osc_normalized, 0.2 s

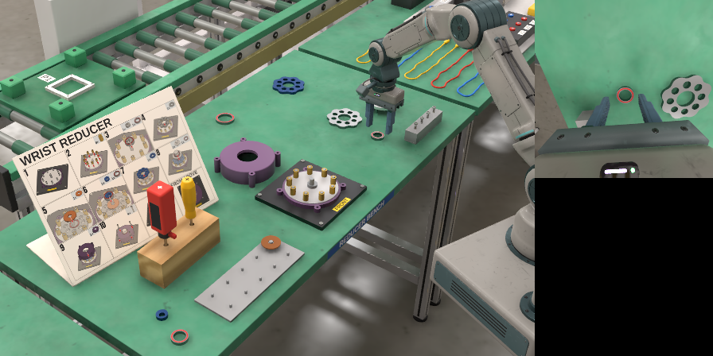R 653 -6 40, -1 0 -100, 94 34 -1, 52. Base. Camera -707 1140 1152, 70 -41 -59, -51 -86 0

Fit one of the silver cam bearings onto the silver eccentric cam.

[0.002, 0.002, -0.010, 0.000, 0.000, 0.000, 0.06, 0.000, 0.000, 0.000]
